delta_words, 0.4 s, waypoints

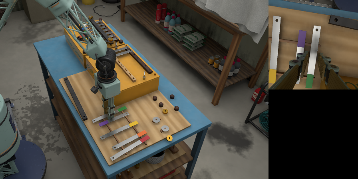R -101 1033 933, 0 100 0, -52 0 85, 30. Base. Camera 1072, 2 68 73, 100 -3 0

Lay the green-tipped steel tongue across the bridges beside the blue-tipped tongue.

R left 1 up 1 ccw 1 close 17 B500500500
